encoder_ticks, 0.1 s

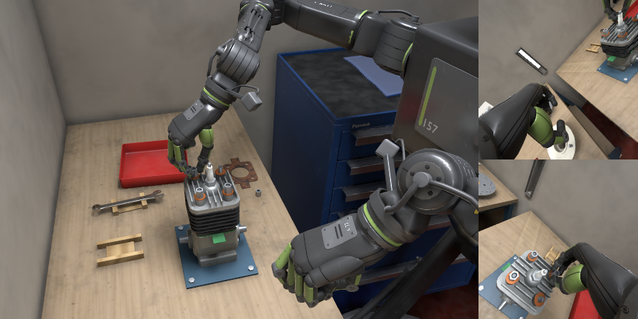R joints 106 59 -107 118 62 -65 66, 492 -230 204, -1 0 -100, 100 2 -1, 5, tips 15 36 124, 23 56 125, 6 55 125, -10 41 57, -22 41 52. L joints 99 54 -93 128 67 -68 57, 435 135 233, 0 0 -100, -92 39 0, 18, tips 17 -23 106, 17 -70 108, 6 -44 74, -10 -40 66, -21 -39 60. Torso joints 433. Base. Camera 666 440 706, -31 -76 -57, -93 38 0
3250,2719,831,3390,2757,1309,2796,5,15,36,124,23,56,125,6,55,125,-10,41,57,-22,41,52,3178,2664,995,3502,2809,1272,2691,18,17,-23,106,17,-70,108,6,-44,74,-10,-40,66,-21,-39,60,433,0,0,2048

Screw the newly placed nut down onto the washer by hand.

3256,2625,829,3366,2755,1115,3111,0,16,49,120,22,50,123,6,51,122,-10,42,57,-21,41,51,3179,2664,996,3502,2811,1271,2691,18,17,-23,106,17,-70,108,7,-44,74,-10,-40,66,-21,-39,60,432,0,0,2048
